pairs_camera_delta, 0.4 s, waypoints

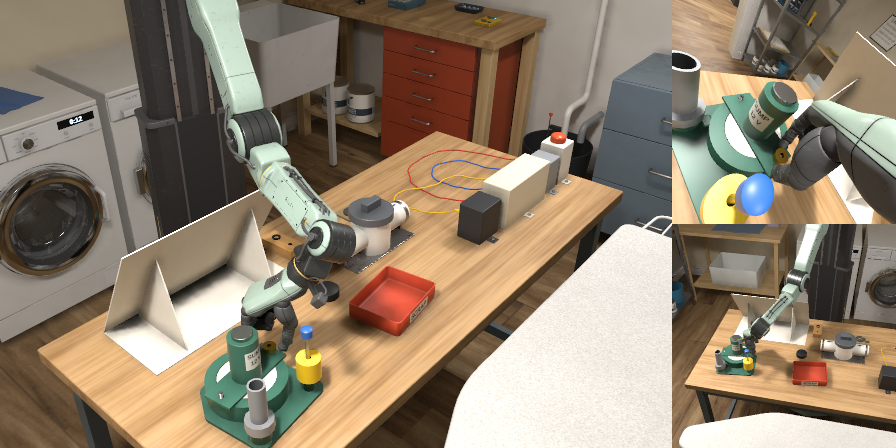R -128 232 1326, 2 85 52, -99 -4 10, 16, tips 17 32 149, 24 80 151, 8 54 84, -14 50 74. Base. Camera 1819, -1 -85 -53

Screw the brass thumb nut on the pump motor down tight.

position x=+0 y=+0 z=+0 rotation rx=+0.0 ry=+0.0 rz=+0.1 grip=-16 thumb thumb_x=-12 thumb_y=+14 thumb_z=-1 index index_x=+12 index_y=-13 index_z=-1 middle middle_x=+0 middle_y=+0 middle_z=-1 ring ring_x=+0 ring_y=+0 ring_z=+0
